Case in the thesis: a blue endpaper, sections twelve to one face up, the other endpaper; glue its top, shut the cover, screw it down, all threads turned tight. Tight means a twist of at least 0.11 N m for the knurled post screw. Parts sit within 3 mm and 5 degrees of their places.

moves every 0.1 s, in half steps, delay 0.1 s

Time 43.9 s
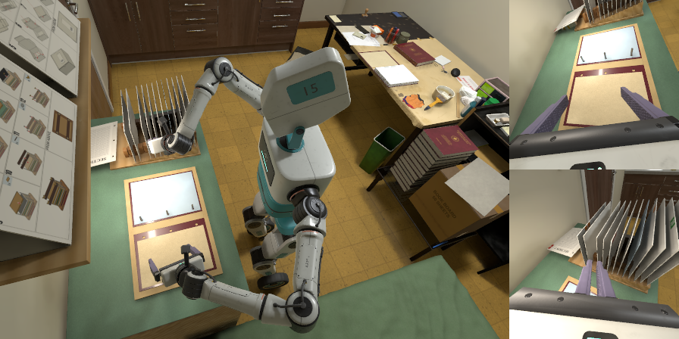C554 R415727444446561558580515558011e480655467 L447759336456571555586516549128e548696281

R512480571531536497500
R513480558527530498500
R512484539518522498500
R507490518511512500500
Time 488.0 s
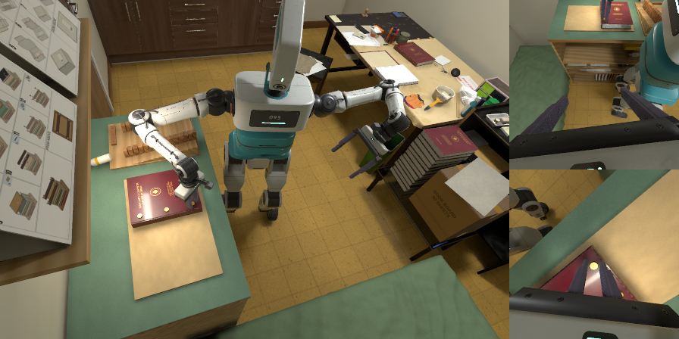C554 R459774397500600500452500412028e406709450 L613725429443580482457490590128e670688512

R499502501500492500500
R501502501500454500500e499494501
R501502501500412500500
R500502500500394500500
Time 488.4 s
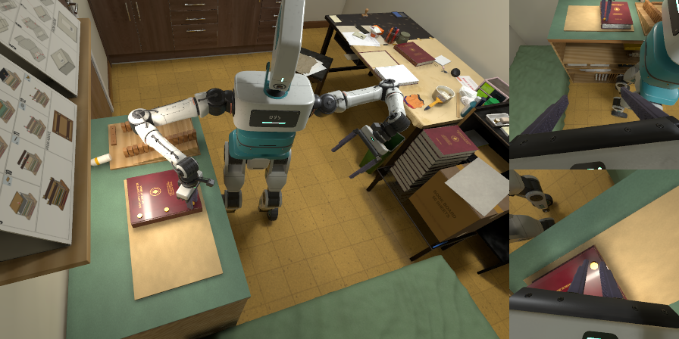C554 R459774397500600500474500403028e406709450 L613725429443580481457490590128e670688512

R500502500500390500500
R500500500500390500500
R500500500500390500500
R500500500500390500500
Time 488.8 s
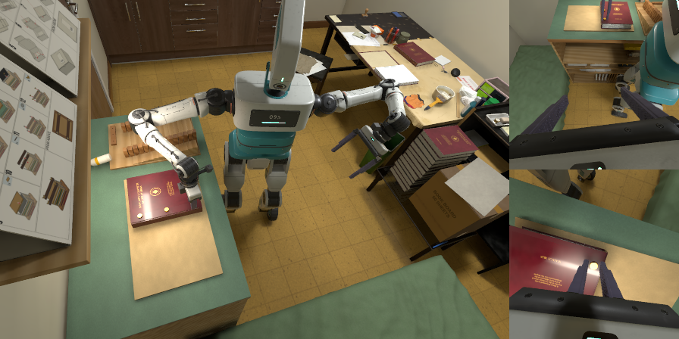C554 R459774397500600500554500416028e406709450 L613725429443580482457490590128e670688512

R500500500500390500500e499496501
R500500500500390500500
R500500500500390500500
R500502500500390500500
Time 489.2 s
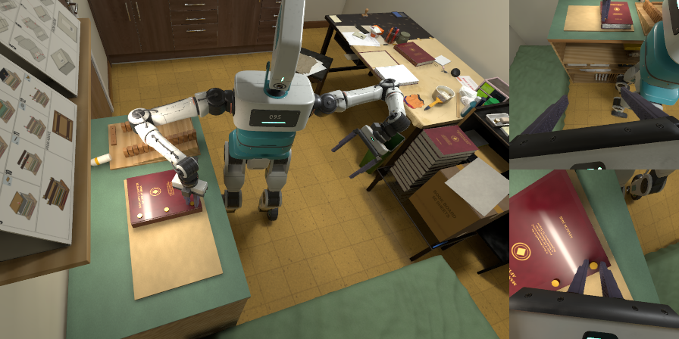C554 R459774397500600500599500483028e406709450 L613725429443580482457490590128e670687512

R500502500499390501500
R500500500499390501500e500492497
R500500500500390500500
R500498500500390500500
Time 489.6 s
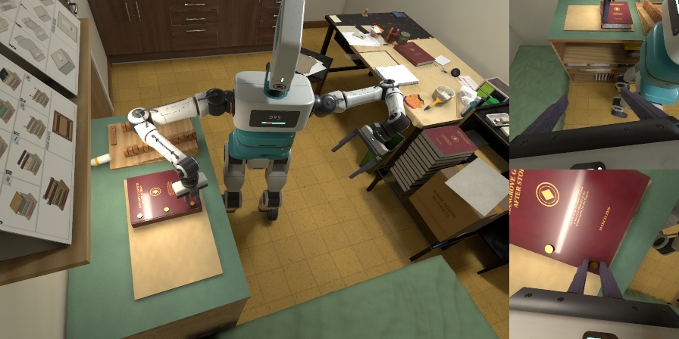C554 R459774397500600499579500562028e405708450 L613725429444580482457490590128e670688512

R499500501500390500500
R500500500500390500500
R500500500500390500500
R500500500500390500500
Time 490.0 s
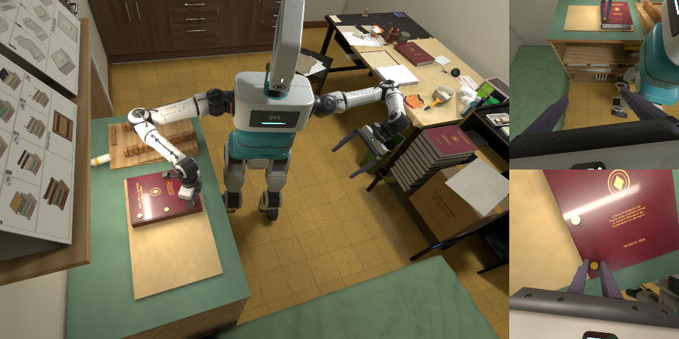C554 R459774397501600500507500600028e405708451 L613725429443580482457490590128e670689512

R500500500500390500500
R500500500500390500500
R500500500499390501500e499496501
R500500500499390501500
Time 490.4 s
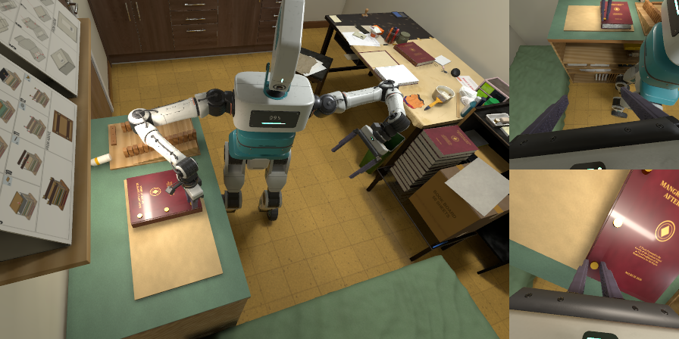C554 R459774397501600501431500573028e406709450 L613725429443580482457490590128e670689512

R500500500500390500500
R500502500500390500500
R500500500500390500500
R500500500500390500500e499496501
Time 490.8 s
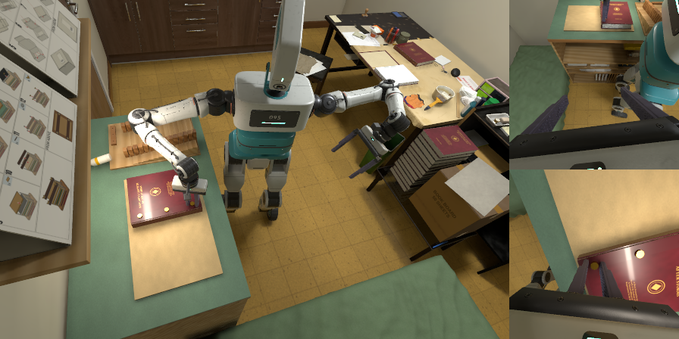C554 R459774397500600500400500498028e406708450 L613725429443580482457490590128e670688512

R500500500500398500500
R500500500500438500500
R500500500500478500500
hold
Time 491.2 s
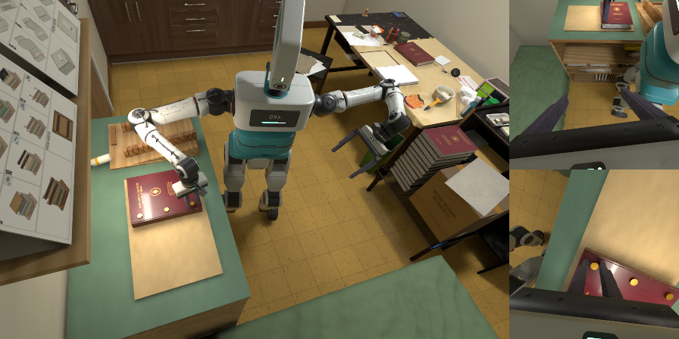C554 R459774397500600500418500442028e406708450 L613725429443580482457490590128e670688512

R500500500500500500473
hold
hold
hold
hold
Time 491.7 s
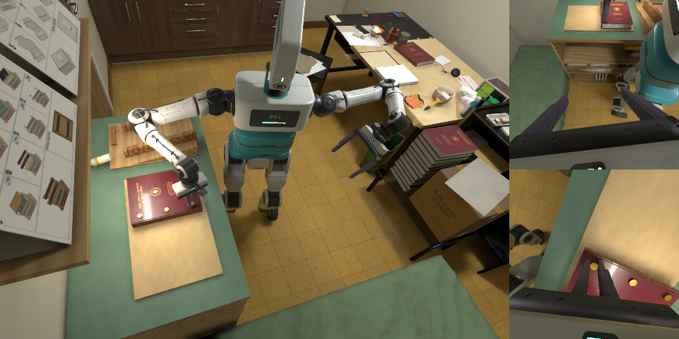C554 R458774397500600500419500442018e406708450 L613725429443580482457490590128e670688512

hold
R501500501500508500500
R501498501500546500500
R501498501501588499500
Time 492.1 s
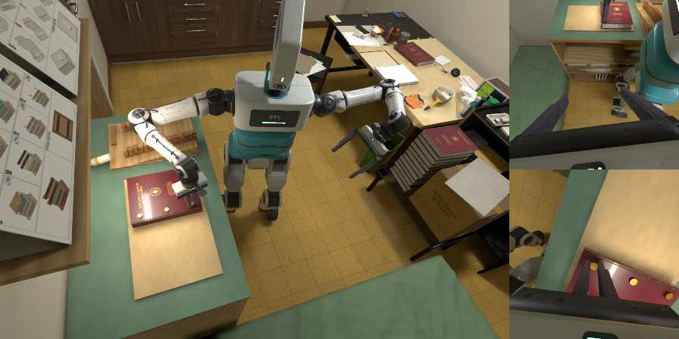C554 R458774397500600500415500448017e406708450 L613725429443580482457490590128e670688512

R501496501500608500500
R501496501500610500500e499492499
R501496501500610500500
R501496501500612500500
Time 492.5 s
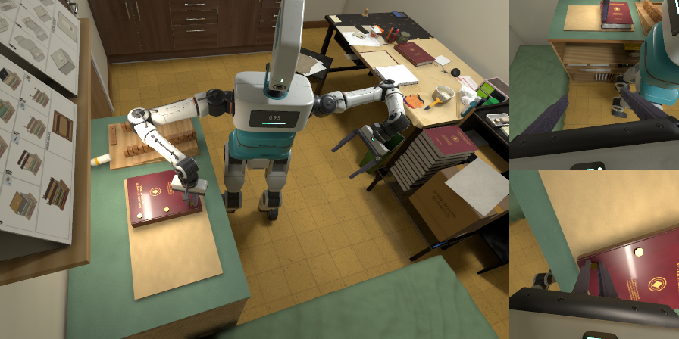C554 R458774397500600500403500524017e406708450 L613725429444580482457490590128e670688512

R503496500500610500500
R503496500500610500500
R503496500500610500500
R503496500500610500500
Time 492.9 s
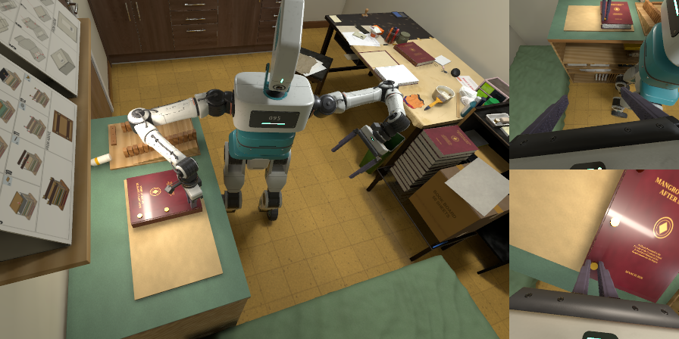C554 R458774397500600500452500588017e405708450 L613725429443580482457490590128e670689512

R503496500500610500500
R503496500499612499500
R503496500499612499500e501492499
R503496500500610500500
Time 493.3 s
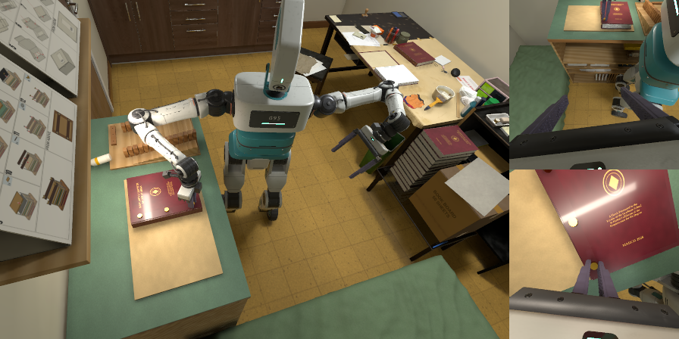C554 R458774397500600500533500594017e405709451 L613725429443580482457490590128e670689512

R503496500500610500500
R503496500499610499500
R501496499499610499500
R501496499500610500500
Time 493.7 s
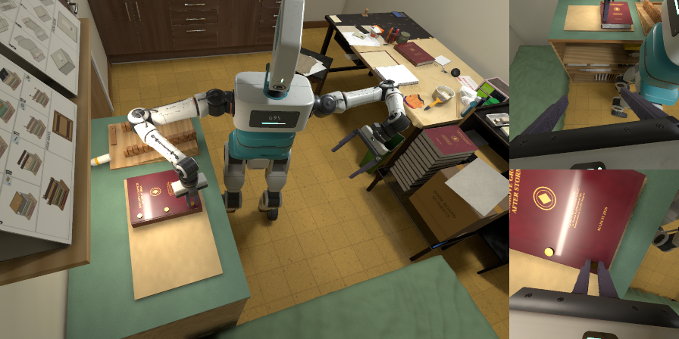C554 R458774397500600500592500539017e405708451 L613725429443580482457490590128e670689512

R501496499500610500500
R501496499500610500500
R501496499499610501500
R501496499499610501500
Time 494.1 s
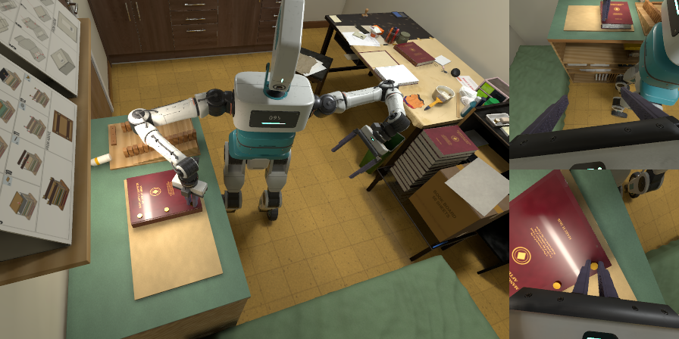C554 R458774397500600500591500458017e405709450 L613725429444580482457490590128e670689512

R501496499500610500500e500496500
R501496499500610500500
R501496499500610500500
R501496499500610500500
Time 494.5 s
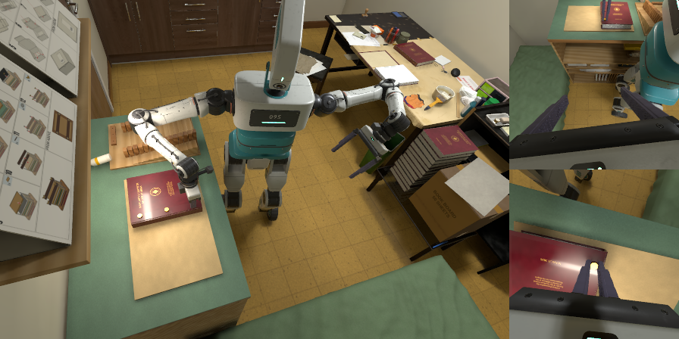C554 R459774397500600500530500405017e406709450 L613725429443580482457490590128e670687512

R500496500500610500500
R500496500500604500500e500492497
R500496500500564500500
R500496500500522500500
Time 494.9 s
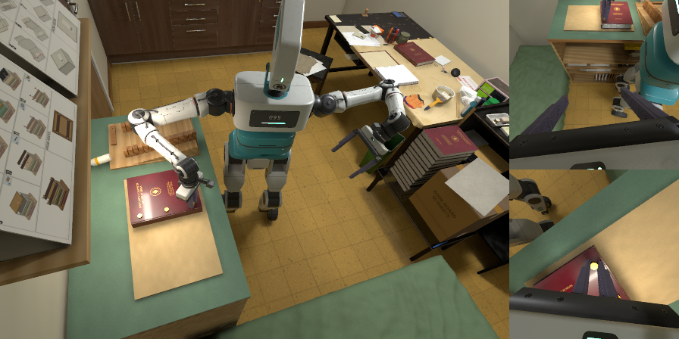C554 R459774397500600500455500410017e406709450 L613725429444580482457490590128e670688512

hold
hold
R500496500500500500510
hold
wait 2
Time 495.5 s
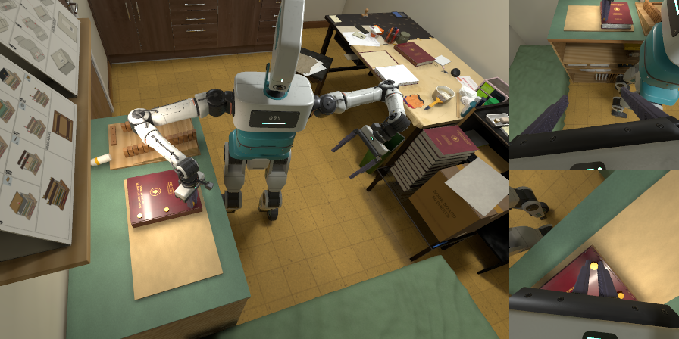C554 R459774397500600500452500412017e406708450 L613725429443580482457490590128e670689512

hold
hold
R500502500500492500500
R500502500500454500500
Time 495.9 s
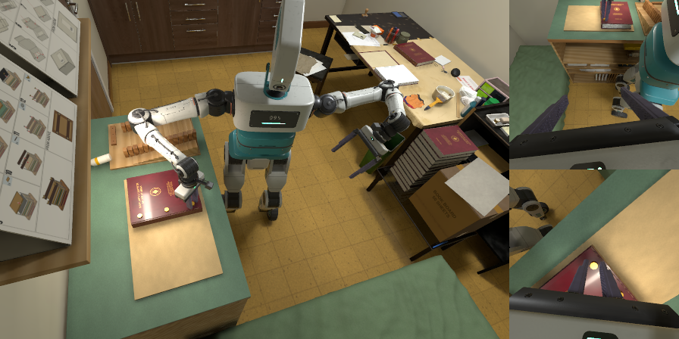C554 R459774397500600500453500412027e406708450 L613725429443580482457490590128e670689512

R501500501500412500500
R501500501500394500500
R500502500500390500500
R500502500500390500500
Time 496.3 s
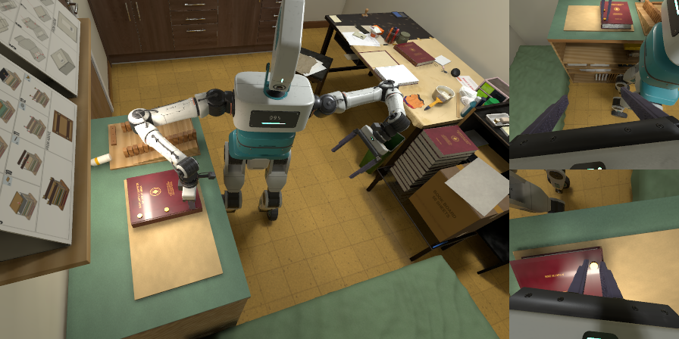C554 R459774397500600500515500401027e406708450 L613725429443580482457490590128e670689512

R500500500500390500500
R500500500500390500500
R500500500500390500500
R500500500499390501500e500494500
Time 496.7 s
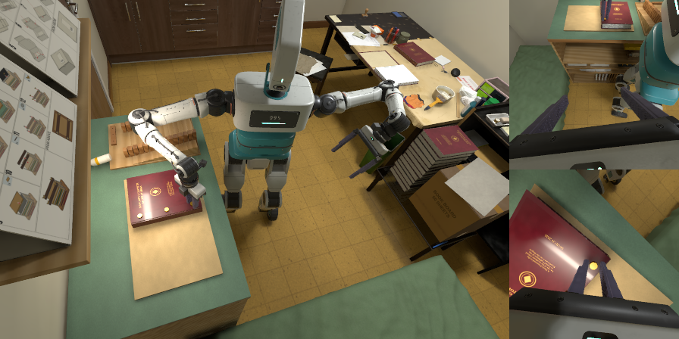C554 R459774397500600500583500445027e405709450 L613725429443580482457490590128e670689512

R500500500499390501500
R500500500500390500500
R499502501501390501500
R499502501500390500500
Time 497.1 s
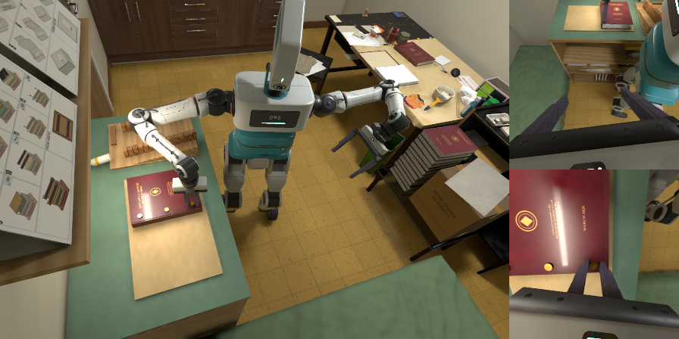C554 R459774397500600500597500524027e405708450 L613725429443580482457490590128e670688512

R500500500500390500500
R500500500500390500500
R500500500500390500500e501496499
R500500500500390500500
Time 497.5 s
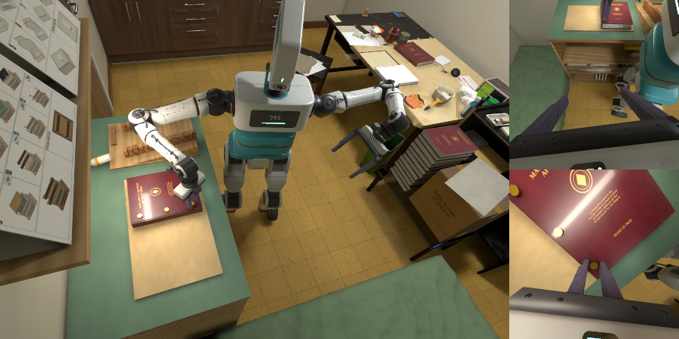C554 R459775397501600500547500588027e405709451 L613725429443580482457490590128e670688512

R500500500499390501500
R500500500499390501500
R500500500500390500500
R500500500500390500500
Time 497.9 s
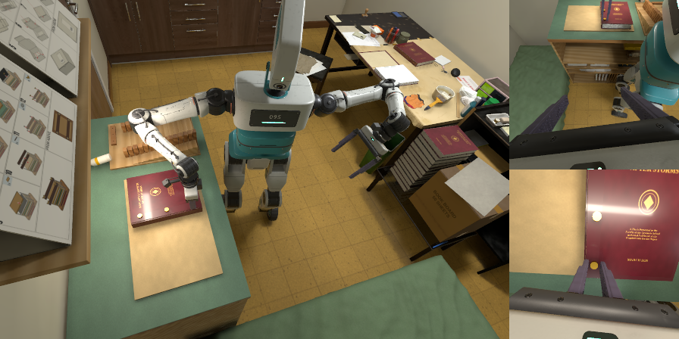C554 R459774397500600500466500594027e405708450 L613725429443580482457490590128e670687512

R500500500500390500500e500492497
R500500500500390500500
R499498499500392500500
R500500500500390500500
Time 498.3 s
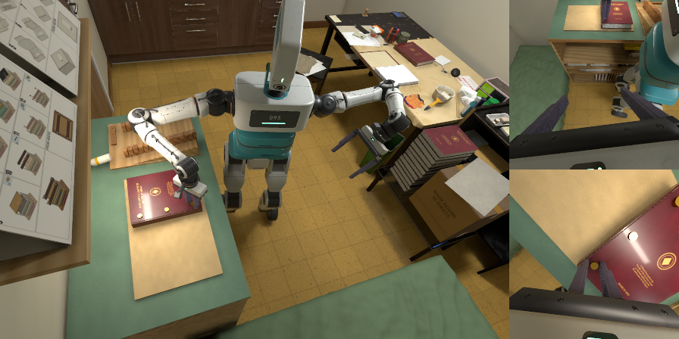C554 R459774397500600500408500539027e405708450 L613725429443580482457490590128e670688512

R500500500500390500500
R500500500500390500500
R500500500500398500500
R500500500500436500500
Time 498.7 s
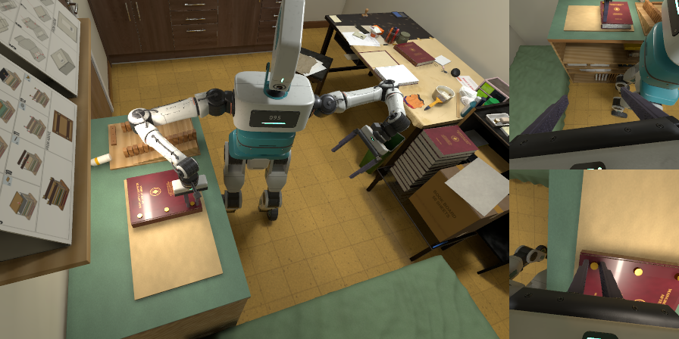C554 R459774397500600500409500458027e406708450 L613725429443580482457490590128e670688512

hold
R500500500500496500500
R500500500500500500473
hold
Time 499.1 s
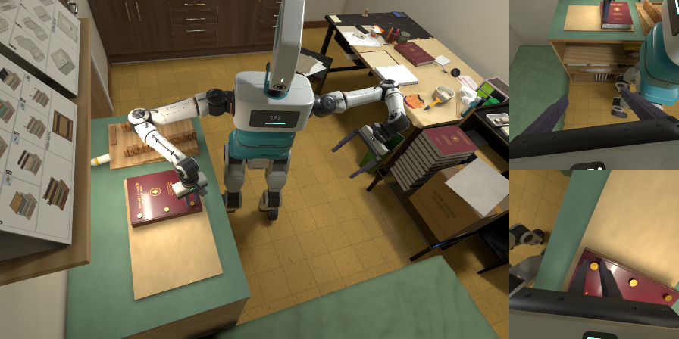C554 R459774397500600500419500442027e406708450 L613725429443580482457490590128e670688512

hold
hold
hold
hold
R501500501500508500500
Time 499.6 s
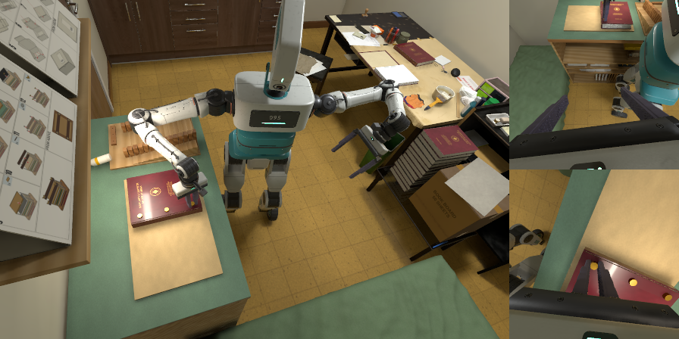C554 R458774397500600500418500442018e406708450 L613725429443580482457490590128e670688512

R501500501500546500500
R501498501501586499500e499496501
R501498501501606499500
R501496501500610500500
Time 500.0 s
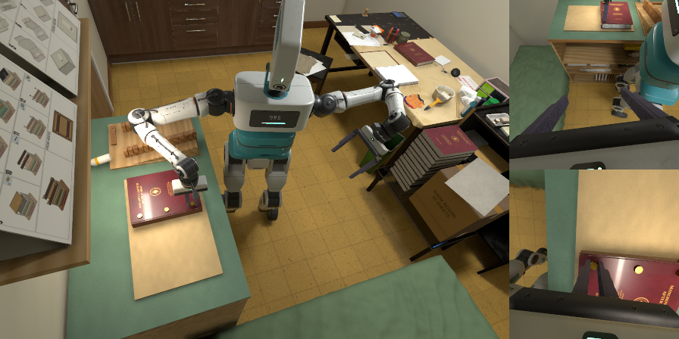C554 R458774397500600500402500483018e406708450 L613725429443580482457490590128e670688512

R501496501500610500500
R501496501500610500500
R503496500500610500500
R503496500500610500500e499492499
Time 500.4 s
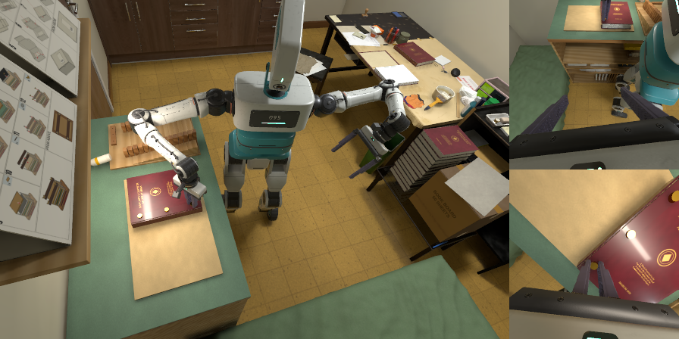C554 R458774397500600500421500561018e406708450 L613725429443580482457490590128e670688512

R503496500500610500500
R503496500500610500500
R503496500500610500500
R503496500499612499500
